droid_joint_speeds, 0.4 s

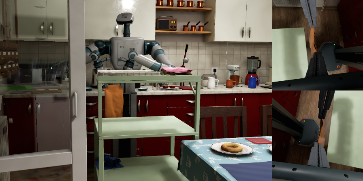R joints 44 56 -44 131 -85 96 -21, 395 -222 1051, -21 36 -91, 97 0 -22, 2. L joints 61 11 -68 117 80 -95 11, 395 -102 1051, -21 -31 -93, -97 0 23, 2. Torso joints 839. Base. Camera 2793 -467 1301, -97 20 -12, 20 98 1

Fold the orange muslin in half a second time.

[0.01, -0.03, -0.01, -0.05, -0.06, 0.00, -0.05, 1.00, 0.00, 0.01, -0.01, -0.05, -0.04, 0.02, -0.07, 1.00, 0.000, 0.000, 0.000, 0.000]
